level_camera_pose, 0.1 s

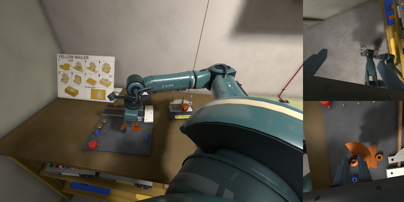R -100 409 361, -21 98 -1, -4 0 100, 18. L -559 141 -150, 0 100 0, 67 0 74, 110. Base. Head -48 37. Camera 500, 0 60 80, 100 0 0
R475602340479598499496500600018 L360535212500600500567500574110 B500500500 E500500

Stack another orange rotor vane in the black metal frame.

R484599346479598505524500597009
